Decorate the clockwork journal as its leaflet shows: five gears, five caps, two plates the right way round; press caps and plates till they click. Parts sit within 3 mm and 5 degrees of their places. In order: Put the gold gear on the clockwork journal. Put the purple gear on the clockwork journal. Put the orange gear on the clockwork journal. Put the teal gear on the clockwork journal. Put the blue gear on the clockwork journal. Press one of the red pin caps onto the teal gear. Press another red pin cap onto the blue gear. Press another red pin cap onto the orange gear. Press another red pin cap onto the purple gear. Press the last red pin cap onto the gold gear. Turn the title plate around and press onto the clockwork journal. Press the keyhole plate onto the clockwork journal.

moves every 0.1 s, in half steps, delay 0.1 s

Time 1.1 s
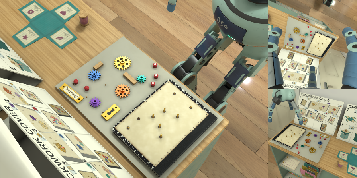C559 R532642409501600500561499420142t500418647i571541647m429541647e598562463

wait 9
R498502499t500501500i499500500m501500500
R492512499t500512500i490494500m510494500
R485526500
R476542500t500511500i491495500m509495500
R470552500t500507499i491495499m509495499
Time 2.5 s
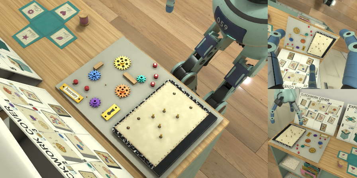C559 R530646409501600500561499420126t500429647i562535647m438535647e595562461

R466558498t500506500i491495500m509495500
R464560497500498500500t500505500i491495500m509495500
R463562499t500506500i490494500m510494500
R463562499t500507500i490494500m510494500
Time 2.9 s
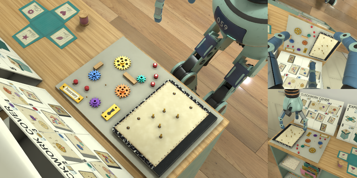C559 R522659408502600500561499421107t500436647i552530647m448530647e586565455

R463562499499498502500t500508500i490494500m510494500
R463562499t500508500i490494499m510494499
R463560499t500508500i490494495m510494495
R463562499501498503500t500508500i490494491m510494491
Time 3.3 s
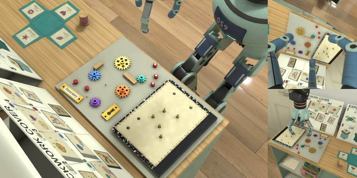C559 R514673408502600500562499421082t500446647i540523646m460523646e576568449

R463562499t500508500i489494487m511494487
R463562499t500511495i490494490m510494490
R463562499499498502500t500512491i491495494m510495494
R463564499t500512488i491495498m509495498
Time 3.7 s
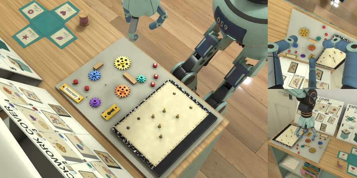C559 R506686408501600500563500422054t500457645i527515634m473515634e566574443

R468562499t500513490i495497499m505497499
R470564498t500510494i495497500m505497500
R474568500499498502500t500507497i496498500m504498500
R478568499t500505499
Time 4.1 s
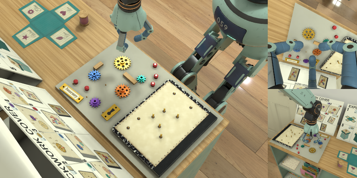C559 R499700408501600500563500423033t500472633i520511633m480511633e556582439

R487566501t500504500m502499500
R492562499t500505500i499499500
R496550500t500503499i498499499m502499499
R500536500t500506497i493496496m507496496
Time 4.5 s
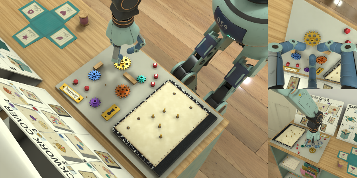C559 R496714408500600500564500423026t500477633i517510633m483510633e548589435

R500520500t500501500i498499499m502498499
Rt500505498i494496496m506496496
R500500500t500500502i504502502m496502502
hold
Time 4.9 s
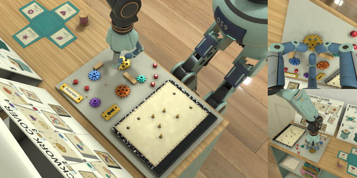C559 R496718408500600500564500423015t500481631i512507630m488507630e547590435

hold
R502504501
R501508503
R501512503
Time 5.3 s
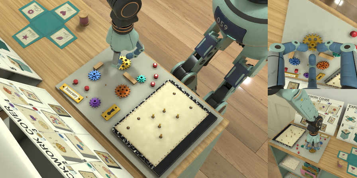C559 R496719408500600500564500423023t500481633i517510632m483510632e547590435

R501512503
R502512501
R502512501
R500510500
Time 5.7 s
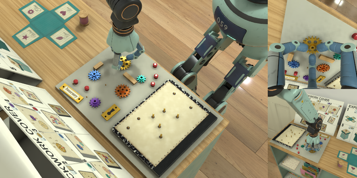C559 R497721408500600500564500423023t500481633i517510632m483510632e546591434

R500510500
R500512500
R500512500
R498510499
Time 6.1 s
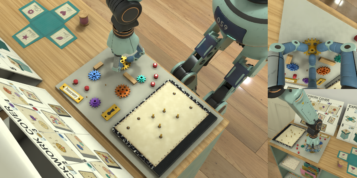C559 R497724408500600500564500423023t500481633i517510632m483510632e545593433

R500508500
R500500500i500500501
hold
R500500500
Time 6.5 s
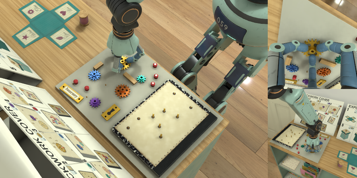C559 R497724408500600500564500423023t500481633i517510632m483510632e545593433

hold
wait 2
R500500500t500505500i496498500m504498500
hold
Rt500505500i496498500
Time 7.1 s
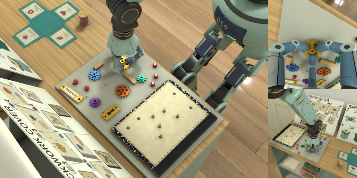C559 R497724408500600500564500423019t500483633i516509633m484509632e545593433

Rt500504500i496497500m504498500
Rt500504500i496498500m504498500
Rt500504500i496498500m504498500
Rt500501498i497499498m503498498
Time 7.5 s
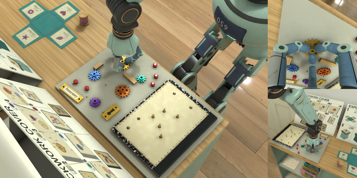C559 R497724408500600500564500423010t500487633i511507633m488507633e545593433

Rt500505495i491495493m508495493
R500500500t500510492i486492488m514492488
R500494500t500511492i485491487m515491487
R500482500i486492489m514492489
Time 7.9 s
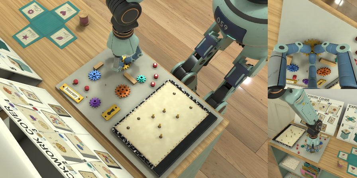C559 R497723408500600500564500423008t500488632i510506632m489507632e545593434

R500472500t500510493
R504462495
R512458488
R528462466500502500500
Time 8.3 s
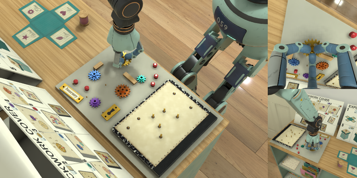C559 R498716407500600500564500423008t500488632i510506632m489507632e549588435

R544470445501504498500
R555482430501504498500
R561494424500506500500
R564500423498506499500
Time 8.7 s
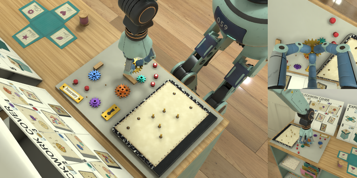C559 R509712393500600501561501421008t500488632i510506632m489507632e556585430

R564500423498506499500
R564500423498508499500
R562500422
R561500424501506498500
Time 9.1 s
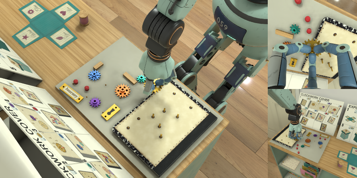C559 R523712377500600500557500418008t500488632i510506632m489507632e562586423

R561500426499506497500
R555502434498504499500
R545504446498504499500
R534508458
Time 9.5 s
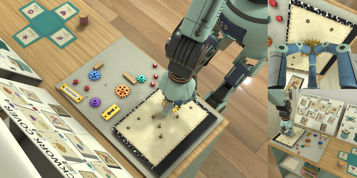C559 R535712362500600500554500416008t500488632i510506632m489507632e566588416

R524512471
R513508486
hold
R500500500
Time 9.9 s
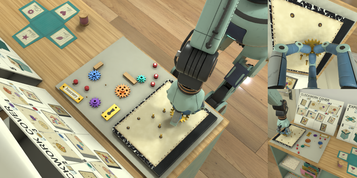C559 R538714359500600500554500416008t500488632i510506632m489507632e567590414

hold
hold
R498502504
R497504507i486491488
R499506508
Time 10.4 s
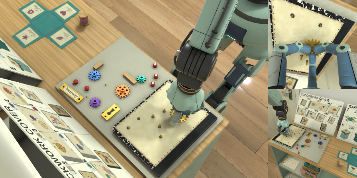C559 R538714359501600500554500416008t500488632i510506632m489507632e566590414

R500508504
R499510502
R498510499
R500510500
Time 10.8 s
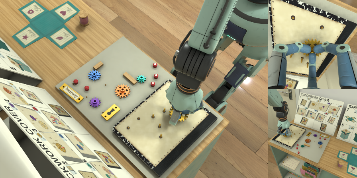C559 R537716360501600500554500416008t500488632i510506632m489507632e566591413

R500510500
R500510500
R502510501
R502508501
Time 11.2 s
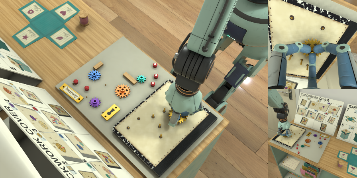C559 R537718360501600500554500416008t500488632i510506632m489506632e565592412

R500510500
R499510502
R500510500
R502508501
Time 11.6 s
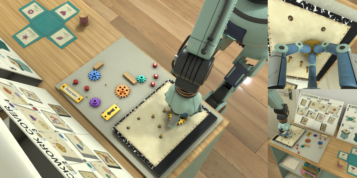C559 R537720360501600500554500416008t500488632i510506632m489506632e565593411

hold
hold
Rt500509495i488492490m513492490
R500500500t500504498i494496496m506496496
R500498500t500499500i501500500m499500500
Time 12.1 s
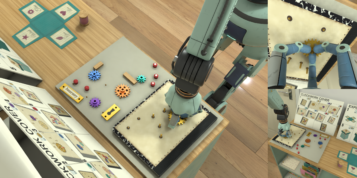C559 R537721360501600500554500416008t500488632i510506632m489506632e565593411

R500496500t500497500i502501500m498501500
R499484502t500496500i504502500m497502500
R497472501
R488466503t500498500i503502500
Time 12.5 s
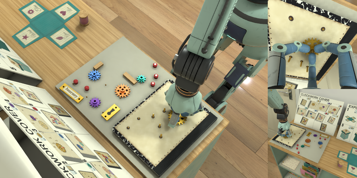C559 R537717360501600500554500416015t500484632i513507632m486508632e566591413

R471466507500498500500t500498500m499501500
R442476512502496501500
R417486516502496501500i501501501m499501501
R402494520500494500500
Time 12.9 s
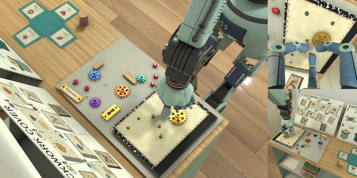C559 R526712362500600500556500417018t500482632i515508632m485509632e562591416

R396500523500494500500
R394500524499492502500
R394500524501492503500
R396500523501494503500
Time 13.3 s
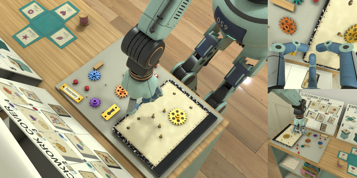C559 R503712367501600500560500420019t500482632i515509633m485509633e552598417

R399502521500494500500
R406504520500494500500
R420508518499496502500
R444516513499498502500
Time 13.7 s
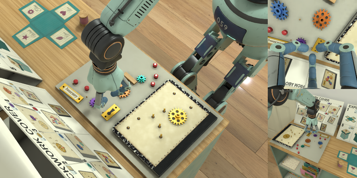C559 R482713371501600500564499423019t500482632i515509633m485509633e541608419

R464522508
R481514503
hold
hold
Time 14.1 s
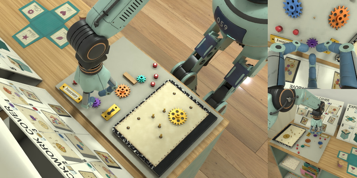C559 R477716372501600500564499423019t500482632i515509633m485509633e538612419

hold
R499512497
R498522495
R498524495500508500500
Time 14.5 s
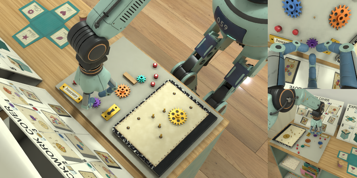C559 R477718372501600500564500423019t500482632i515509633m485509633e538614418

R499520497500516500500
R500520500499512502500
R500524500
R500520500
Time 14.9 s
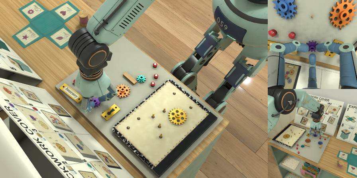C559 R477723371500600500558500418019t500482632i515509633m485509633e537616417

R500512500
R500506500
hold
hold
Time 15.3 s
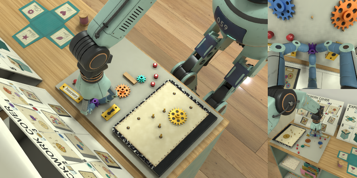C559 R477724371500600500558500418019t500482632i515509632m485509632e537617417

R500500500t500505500i496498500m504497500
hold
Rm502499500
Rt500499500i500499500
R500500500t500503498i495497497m506497496
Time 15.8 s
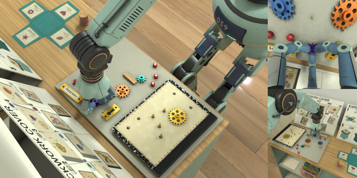C559 R477724371500600500558500418012t500486632i512507632m488507633e537617417

Rt500507495i490494492m512493491
Rt500509494i488493490m513492490
Rt500507496i491495494m509495494
R500496500
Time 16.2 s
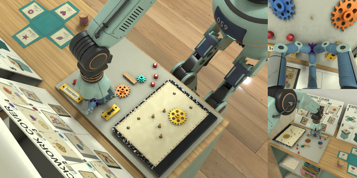C559 R477724371500600500558500418009t500487631i511506631m489506631e537617417

R500492500
R500484500t500506496i491495493
R502474501
R506464501501498498500
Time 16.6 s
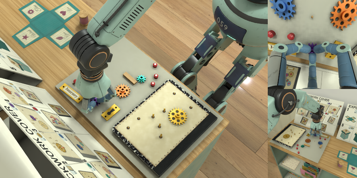C559 R477721371500600500558500418009t500487631i510506631m489507632e538615418

R516460498503496499500
R537462494500492500500
R563470490500486500500
R582482488500482500500
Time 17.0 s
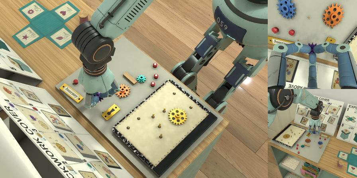C559 R483713371500600500562500421009t500487631i510506631m489507632e543606418

R591494485500480500500
R595498487501478498500
R596500485501478498500m509494493
R593500486501478498500
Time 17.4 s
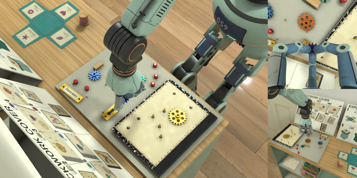C559 R503712368500600500573500432009t500487631i510506631m489507632e553596418

R591500487501480498500
R581502489500484500500
R568504490500488500500
R550508491501492498500
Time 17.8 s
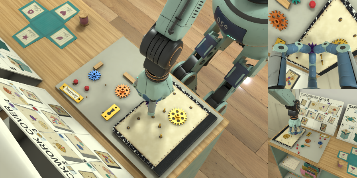C559 R522712365499600500582501442009t500487631i510506631m489506632e561590417

R535512495501496498500
R517508496
R505502498
hold
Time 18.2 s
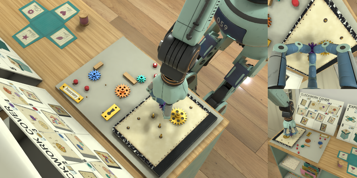C559 R528714364500600500583500445009t500487631i510506631m489506632e563590416

hold
R500502500
R500506500500498500500
R500510500
R498510499
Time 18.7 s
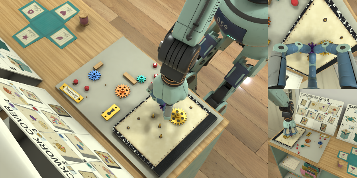C559 R528715364500600500584500445009t500487631i510506631m489506632e562591416

R498510499
R500510500
R500512500
R500512500
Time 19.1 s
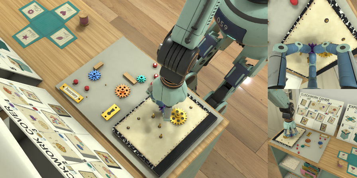C559 R528717364500600500584500445009t500487631i510506631m489506631e562592415

R499512502t500508495i490494492m511493492
R501512503i489493491m512492491
R502512501t500509494i488493490m513492490
R500512500i488492490m513492489
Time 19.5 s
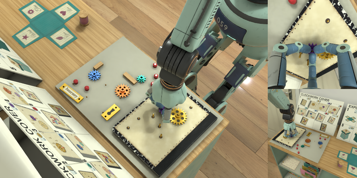C559 R528719364500600500584500445009t500487631i510506631m489506632e561593414

R499508502
hold
hold
Rt500505497i493496495m507495495
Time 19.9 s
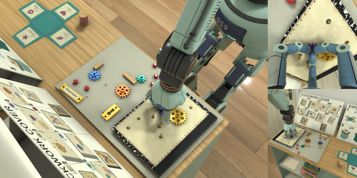C559 R528721364500600500584500445009t500488631i510506631m489507632e561594413

Rt500501500i499500500m501500500
Rt500498500i502501500m498501500
Rt500496500i504502500m497502500
R500500500
Ri502501500
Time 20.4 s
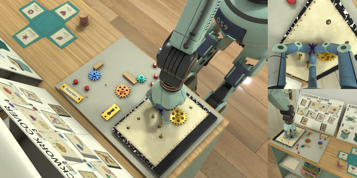C559 R528721364500600500584500445014t500485631i512507631m487508632e561594414

hold
Ri501500500m499500500
Rt500499501i501501501
R500498500i502501501m499500501
R500490500t500499501
R500478500
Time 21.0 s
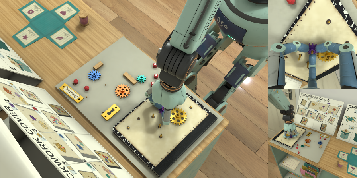C559 R528720364500600500584500445018t500483632i515509632m485509632e561593414

R497470503500504500500
R487466510500510500500
R465470520500522500500
R442480534500538500500
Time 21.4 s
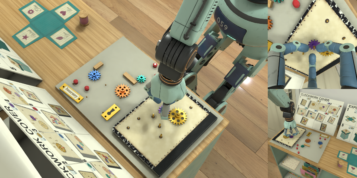C559 R524713366500600500579500438019t500483632i515509632m485509633e561590417

R424492545500552500500
R415498550500562500500
R416502548500562500500
R426506544500552500500
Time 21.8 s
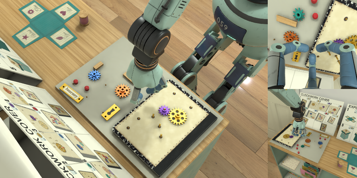C559 R507712376500600500546500411019t500483632i515509632m485509633e554592422

R444512534500538500500
R459520524500524500500
R477518512499512502500
R491510505
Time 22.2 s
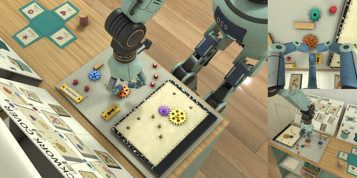C559 R497715382500600500527500404019t500483632i515509632m485509633e548596424

R499502502502502501500
hold
hold
R500516500
